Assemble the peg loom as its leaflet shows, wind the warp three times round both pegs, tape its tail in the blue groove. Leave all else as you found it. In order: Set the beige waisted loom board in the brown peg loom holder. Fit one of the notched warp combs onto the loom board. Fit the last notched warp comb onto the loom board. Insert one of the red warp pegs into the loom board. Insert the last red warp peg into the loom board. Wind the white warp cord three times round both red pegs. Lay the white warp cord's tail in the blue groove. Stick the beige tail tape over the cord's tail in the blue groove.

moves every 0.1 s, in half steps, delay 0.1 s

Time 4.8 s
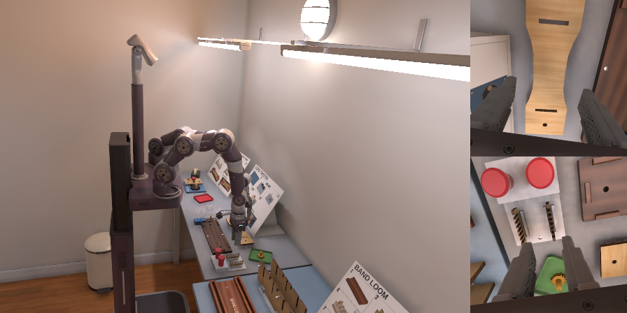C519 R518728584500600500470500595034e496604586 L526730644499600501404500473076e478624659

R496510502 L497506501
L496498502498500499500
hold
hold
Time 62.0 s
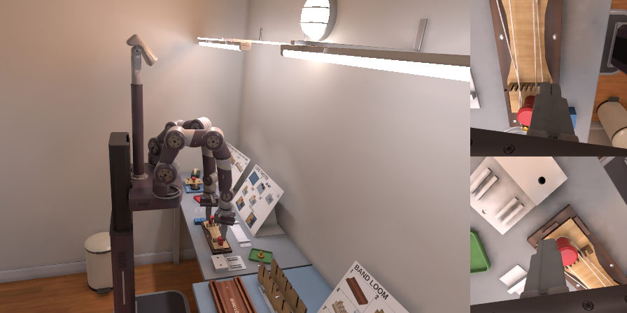C519 R501728599500600500402500522000e484604599 L481728644500600501401500489000e465603653

R490524529 L494490527500506500500
R494524515 L496494517502504501500
R497520505
R499512502
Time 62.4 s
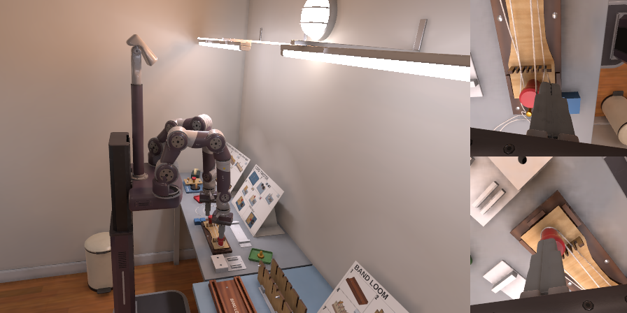C519 R500733604500600500402500522000e486607602 L481726649500600501400500493000e465601656

hold
hold
hold
L500492517500502500500
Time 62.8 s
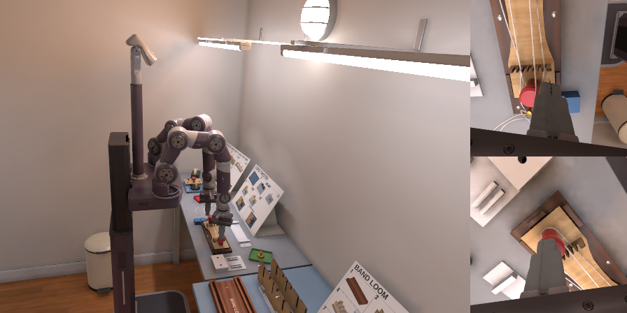C519 R500733604500600500402500522000e486607602 L480727649500600501400500493000e465602656

L502482536500506500500
L502472557500510500500
L505466571500514500500
L505462578500516500500
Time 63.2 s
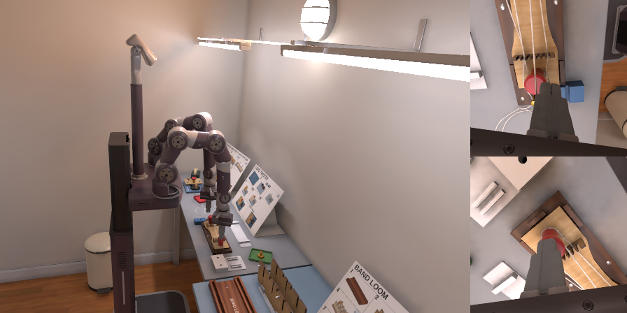C519 R500733604500600500402500522000e486608602 L481722657500600500400500499000e465597664

L506460579502516501500
L505466567502512501500
L505476549502508501500
L501486527
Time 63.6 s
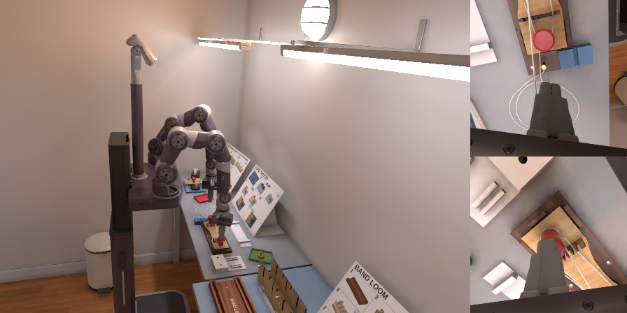C519 R500733604500600500402500522000e486608602 L482715672500600500400500509000e463591676

hold
hold
hold
L499500502500502500500
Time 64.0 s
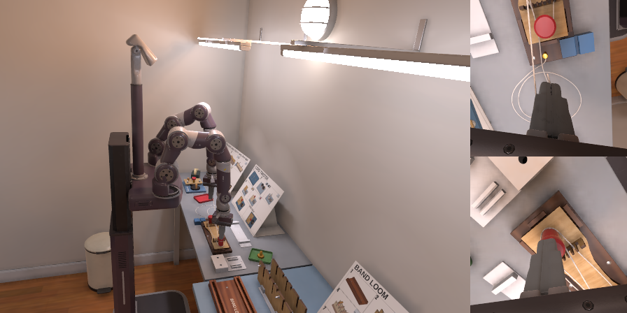C519 R500733604500600500402500522000e486608602 L482714674500600501400500510000e463590676

L499498504
L500492517498504499500
L504484534498506499500
L504474554500510500500
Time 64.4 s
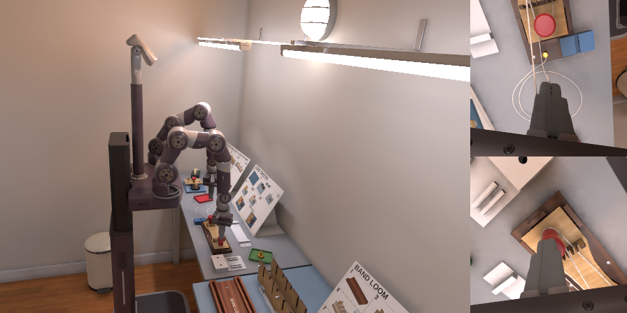C519 R500733604500600500402500522000e486608602 L483713676500600500401500512000e462589679

L506466569500512500500
L504460583500516500500
L502458589500518500500
L493456592502518501500
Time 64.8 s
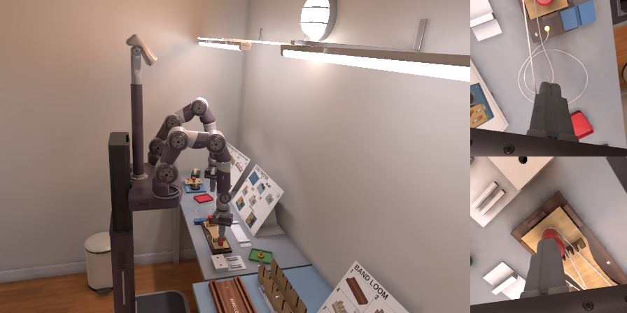C519 R500733604500600500402500522000e486608602 L484706691500600499403500523000e457584691

L486454592503518499500
L477454591503518499500
L470456591502518501500
L464456589502518501500
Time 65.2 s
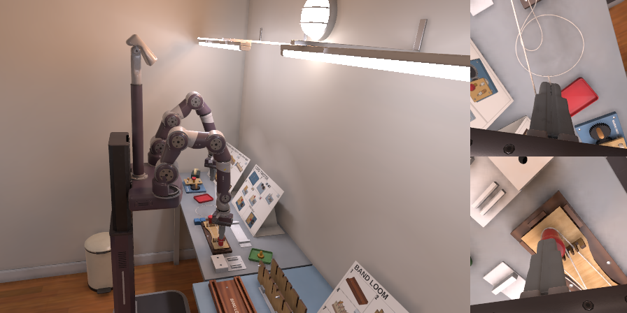C519 R500733604500600500402500522000e486608602 L480696710501600499406501535000e447578700

L460456587502520501500
L457458584502520501500
L455458583503518499500
L454458582504518501500
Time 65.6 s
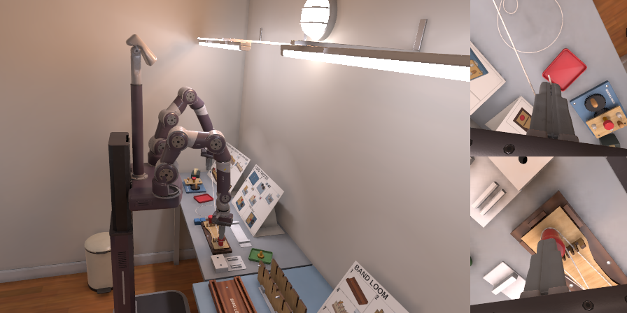C519 R500733604500600499402500522000e486608602 L471688728501600499412501548000e436573706

L452458584503518502500
L451456583502518501500
L450456580502518501500
L449454579502518501500
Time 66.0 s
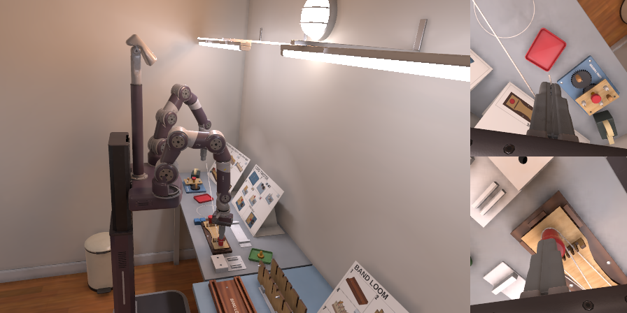C519 R500733604500600499402500522000e486608602 L462680743501600499419501558000e430572709

L448452576503518502500
L448448576504520501500
L448448573506520499500
L446444572511518498500
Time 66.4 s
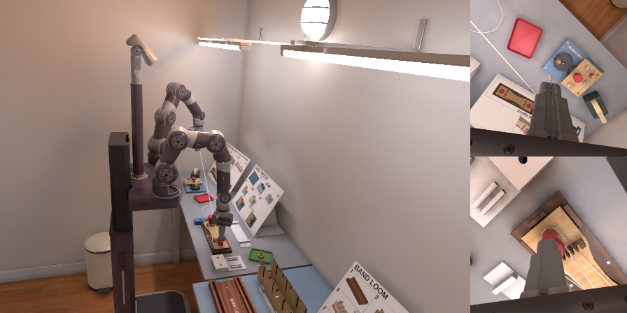C519 R500733604500600499402500522000e486608602 L450668761501600500429501570000e421570712

L445442569519518496500
L447440568524518497500
L446440565524518500500
L445438562523518501500
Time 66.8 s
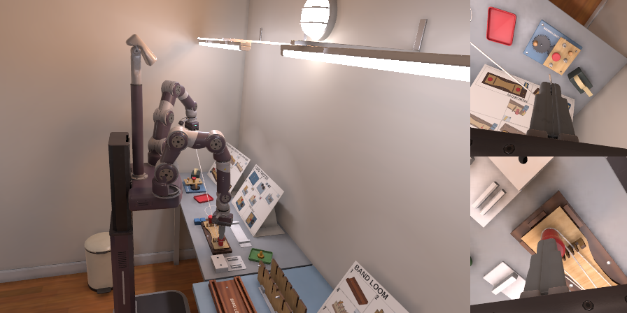C519 R500733604500600499402500522000e486608602 L438656775505599512439493579000e415568709

L445436559525516502500
L443434558527516504500
L443432555525516505500
L442432553523516509500
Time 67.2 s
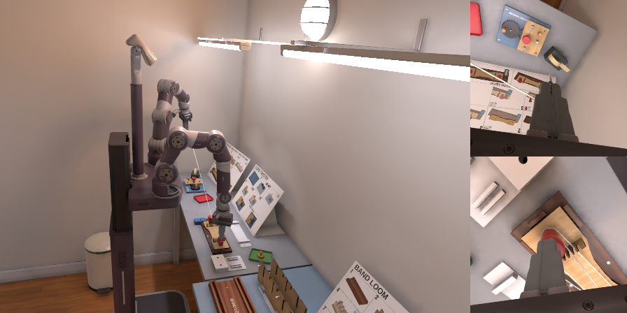C519 R500733604500600499402500522000e486608602 L427644786506596527449480583000e411566706

L442432553524516511500
L446430550525516512500
L446428548525514512500
L445424545524514514500
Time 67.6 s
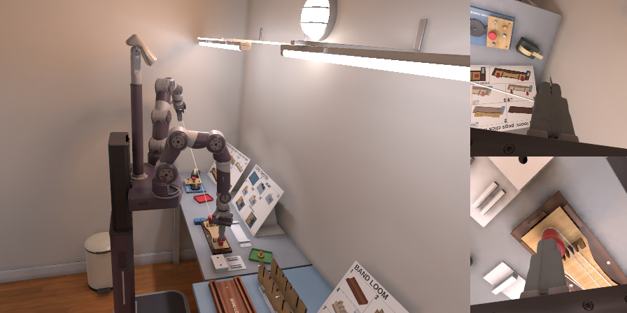C519 R500733604500600499402500522000e486608602 L414628797504590544463460584000e408566704

L445422545525512517500
L449422543524512519500
L451420539524512519500
L452418535524512519500
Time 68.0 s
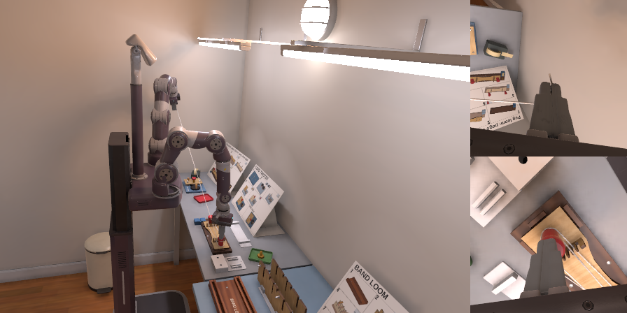C519 R500733604500600499402500522000e486608602 L403611806499581558477443579000e406565704

L454414532524510519500
L458408527525506517500
L460406523526502515500
L464404517527498511500
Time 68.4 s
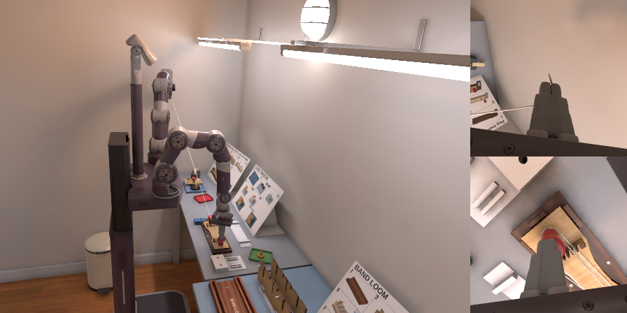C519 R500733604500600499402500522000e486608602 L393592812493570571490429569000e404565704

L469404510526496508500
L472400505526496508500
L476400500526496508500
L479402498526496508500
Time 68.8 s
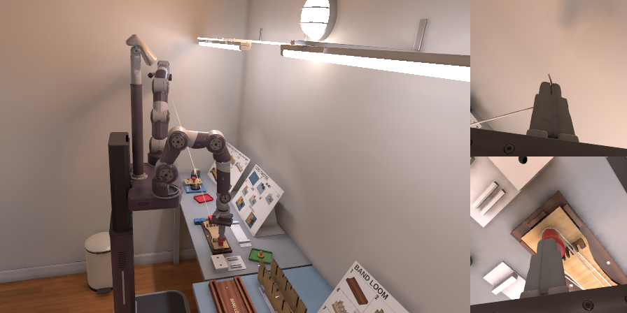C519 R500733604500600499402500522000e486608602 L387572814488555582494417555000e404565703

L481408496524498507500
L482418498522498507500
L484428499517496507500
L487442501515496506500
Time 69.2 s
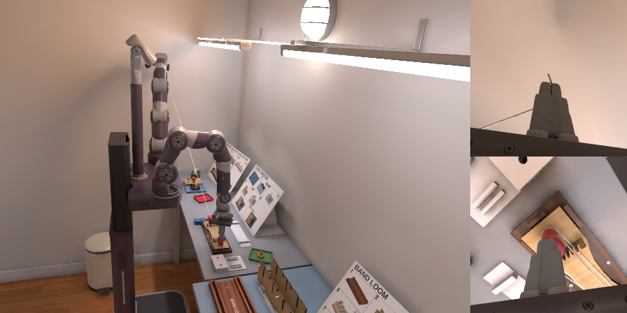C519 R500733604500600500402500522000e486608602 L383553812484541590498409541000e403565704

L492456502514498505500
L494474501
L497490501504500501500
hold
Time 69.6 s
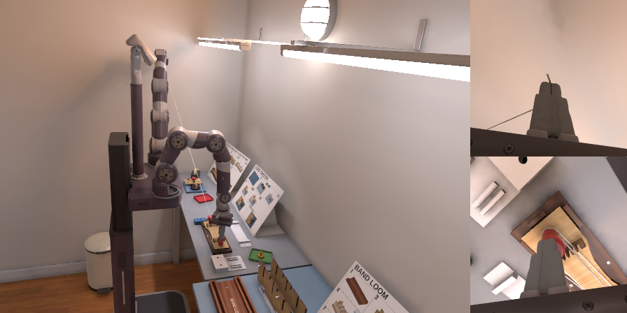C519 R500733604500600499402500522000e486608602 L381545812482534592500406535000e403566704

hold
hold
hold
L501498503
L498494506
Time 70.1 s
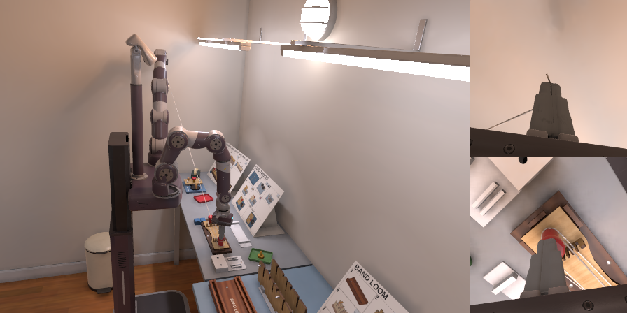C519 R500733604500600499402500522000e486608602 L381545812482533592500406534000e403566704

L497494508
L496494509503500499500
L496492509504498501500
L496492509503498502500
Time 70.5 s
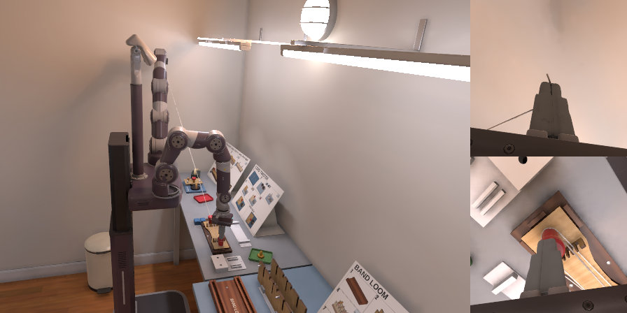C519 R500733604500600499402500522000e486608602 L380544814482533593500406533000e402566706

L496492509503500502500
L496492509
L496492509
L496492509504498501500
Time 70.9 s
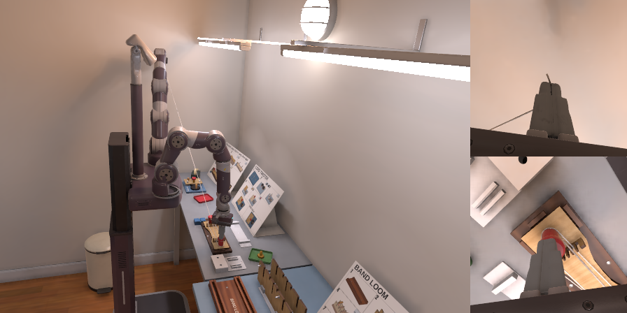C519 R500733604500600499402500522000e486608602 L379543815481531593501405532000e402567708

L494492508
L495492507
R500500500500500500500 L501502498
hold
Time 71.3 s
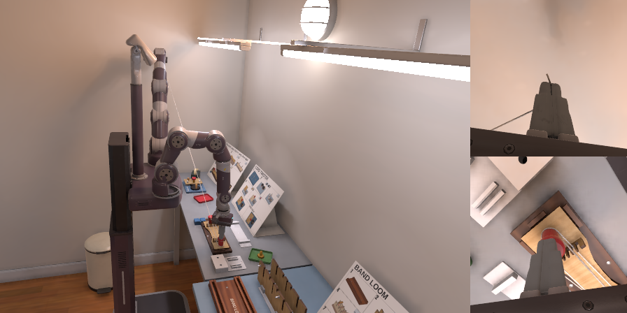C519 R500733604500600499402500522000e486608602 L379542816481529594501405530000e401567709

hold
hold
hold
L498498499
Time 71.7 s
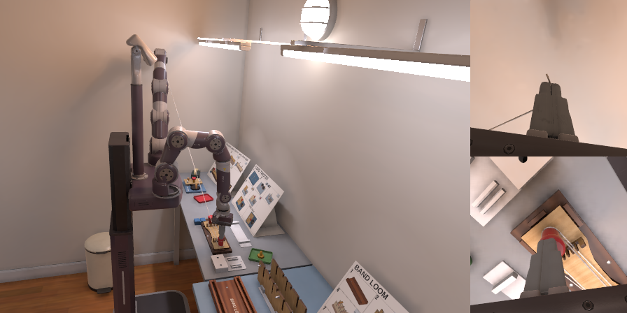C519 R500733604500600499402500522000e486608602 L379542816481529594501405530000e402567708

hold
hold
hold
hold
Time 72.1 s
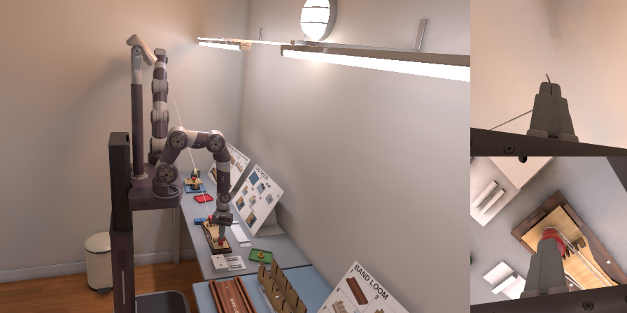C519 R500733604500600499402500522000e486608602 L379542816481529594501405530000e402567708

hold
L499498497
hold
hold
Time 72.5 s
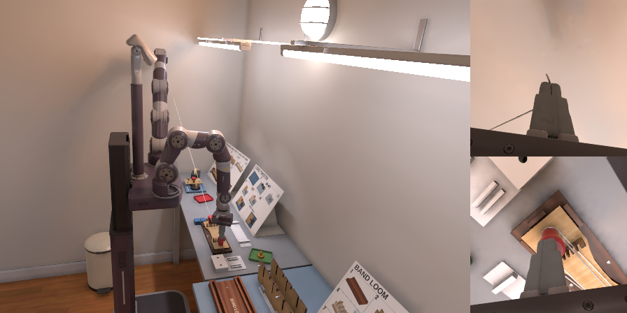C519 R500733604500600499402500522000e486608602 L379542816481529594501405530000e402567708

hold
hold
hold
hold
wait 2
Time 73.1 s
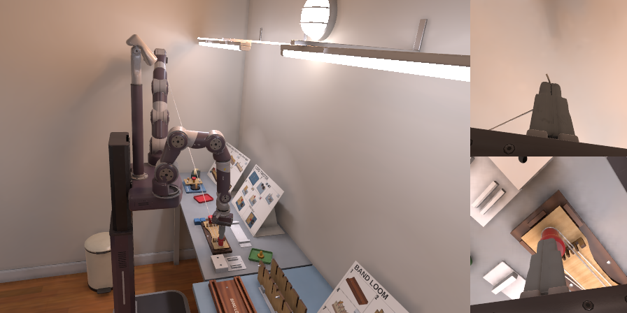C519 R500733604500600499402500522000e486608602 L379542816481529594501405530000e402567708

hold
hold
hold
hold
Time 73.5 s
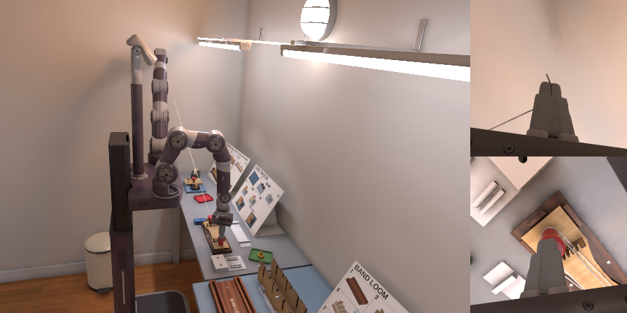C519 R500733604500600499402500522000e486608602 L379542816481529594501405530000e402567708

hold
hold
hold
hold
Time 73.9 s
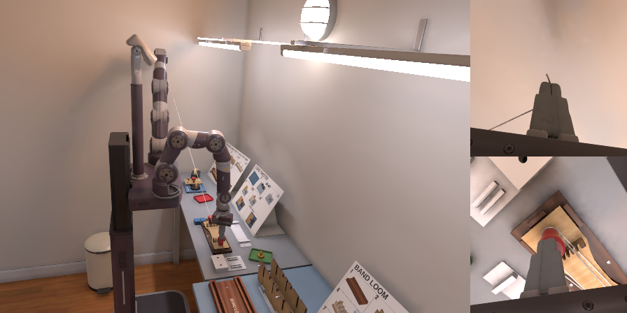C519 R500733604500600499402500522000e486608602 L379542816481529594501405530000e402567708

hold
hold
hold
hold
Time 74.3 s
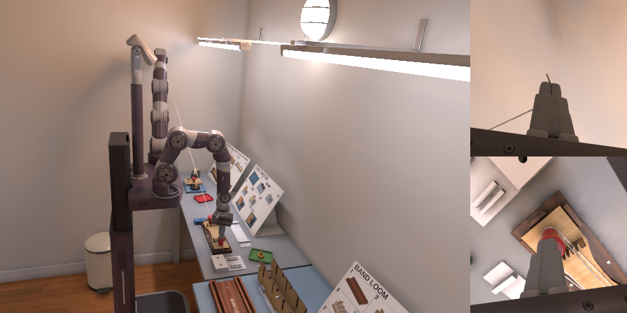C519 R500733604500600499402500522000e486608602 L379542816481529594501405530000e402567708

hold
hold
hold
hold
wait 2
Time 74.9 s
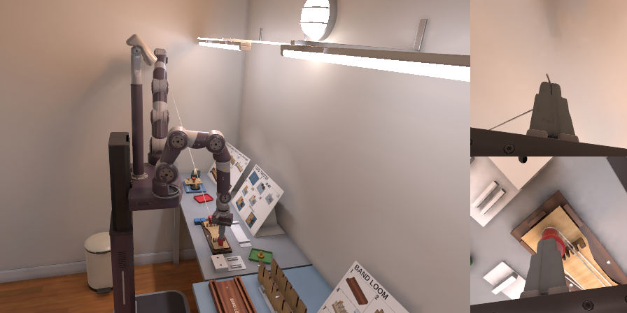C519 R500733604500600499402500522000e486608602 L379542816481529594501405530000e402567708

hold
hold
hold
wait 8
R499474504
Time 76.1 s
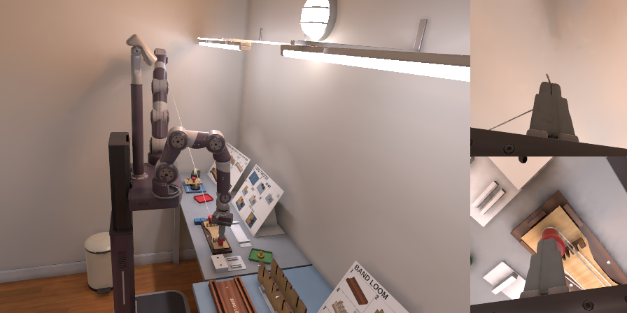C519 R500733604500600499402500522000e486608602 L379542816481529594501405530000e402567708

R499448512502498501500
R505428532502490501500 L497498498
R509420554502482501500
R509418572502478501500
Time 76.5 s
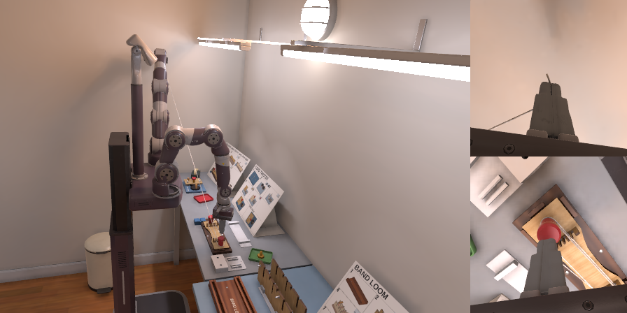C519 R500722609500600500401500517000e479597605 L379542816480529594501405530000e402567708

R504418580502478501522
R490420583503480499500
R475420582504480498500
R463420579507482497500
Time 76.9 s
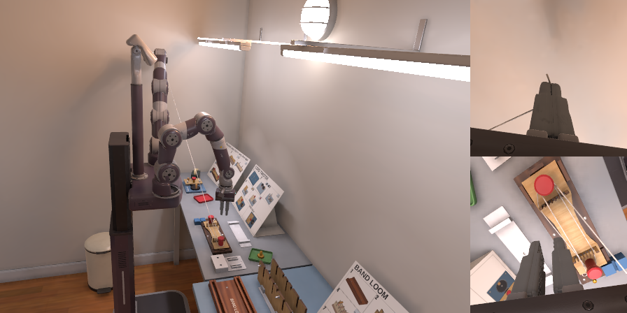C519 R500706625501600500400501502022e468586611 L379542816480529594501405530000e402567708

R455422576507484497500
R452422574506484499500e441458501
R453422577507484500500e448458501 Le500500500
R453424577507486500500e452466496
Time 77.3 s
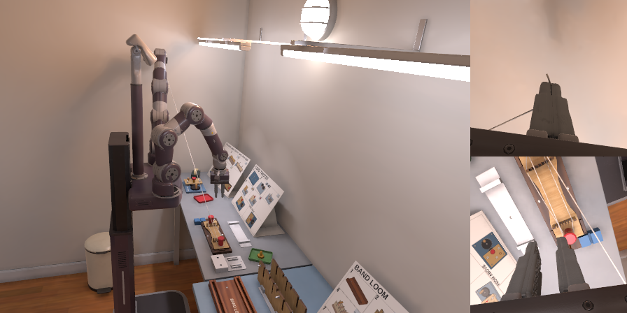C519 R491689641504600504401504490022e455576611 L379542816480529594501405530000e402566708

R453424577506484499500e459468496 Le499506504
R453420577506484499500
R452424574506484499500
R451424575507484500500e472482498
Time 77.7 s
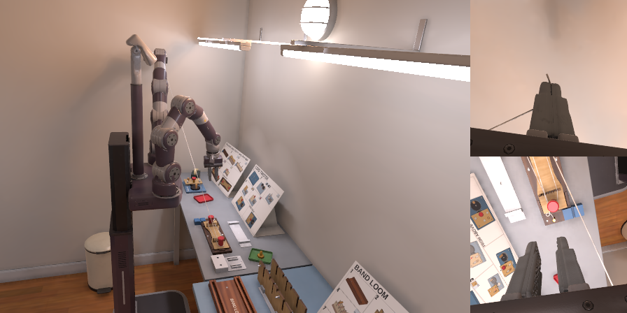C519 R483675655505600507402506481022e448572611 L379542816480529594501405530000e402567708

R449424574507484500500e477484501
R445428574507484500500e481486504 Le499502502
R443434573508486498500
R440440573512490501500
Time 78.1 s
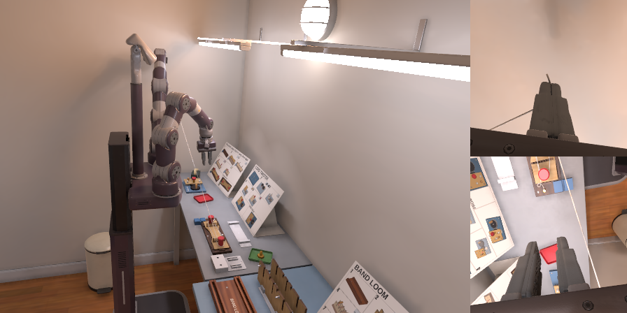C519 R471658673506599512406509469022e442568611 L379542816481529594501405530000e402567708

R437444571515494503500
R434448569515494503500
R432450567515494503500
R430452566517496504500
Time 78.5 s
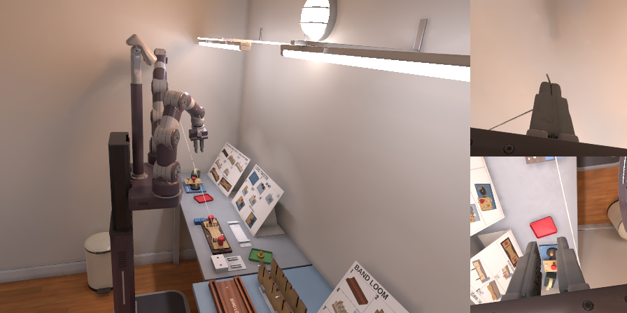C519 R459648686505598520407512465022e439567612 L379542816481529594501405530000e402567708

R428454567517496504500
R428454567517496504500
R430456566517494504500
R439462558514494505500
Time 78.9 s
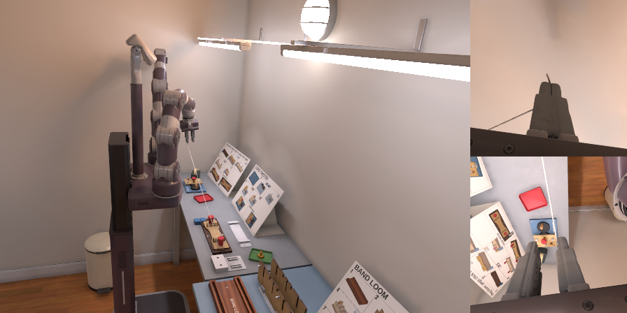C519 R443638702503595531408514464022e436568617 L379542816481529594501405530000e402567708

R450468545512496503500
R471480524
R490490508
hold
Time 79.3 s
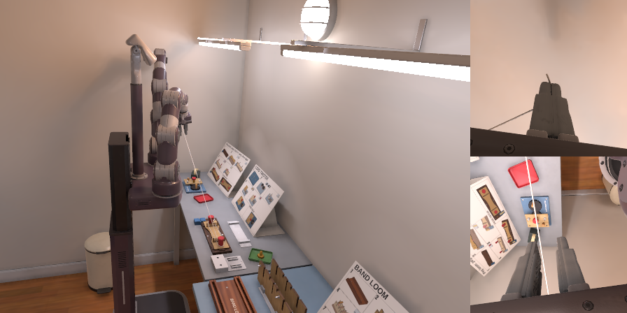C519 R434633710501593537408516463022e434569620 L379542816481529594501405530000e402567708

hold
hold
hold
R502500497
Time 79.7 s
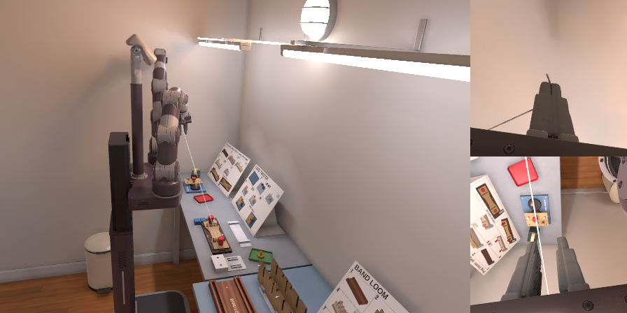C519 R434633710500593537408515463022e434569620 L379542816481529594501405530000e402567708

R503500495
hold
hold
hold
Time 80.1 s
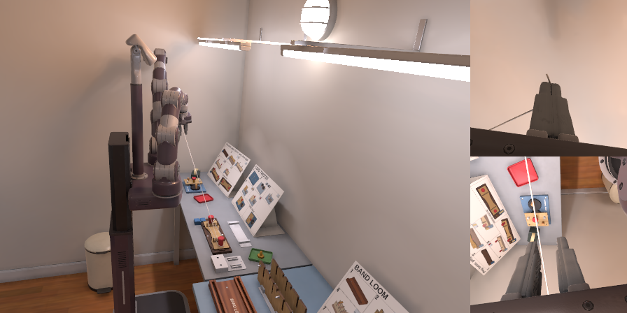C519 R435633710500593537408515463022e434569620 L379542816481529594501405530000e402567708

hold
hold
hold
R508508506
R514518515503500499500
